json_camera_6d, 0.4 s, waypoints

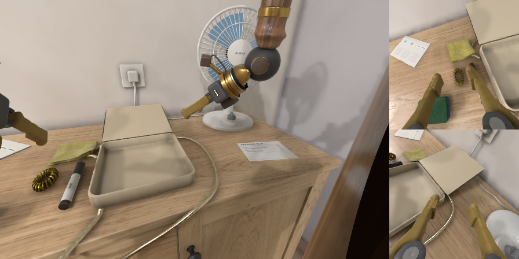R -1 -60 485, -69 39 61, 49 -36 79, 62. L -315 16 294, -25 36 90, 94 -13 31, 50. Camera 1066, 1 -91 -42
{"right": {"position": [-0.001, -0.060, 0.485], "rotation": [-0.526, -0.848, -0.059, 0.490, -0.360, 0.794], "gripper": 0.062}, "left": {"position": [-0.315, 0.016, 0.294], "rotation": [-0.230, -0.924, 0.305, 0.940, -0.130, 0.315], "gripper": 0.050}}

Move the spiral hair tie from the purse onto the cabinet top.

{"done": true}
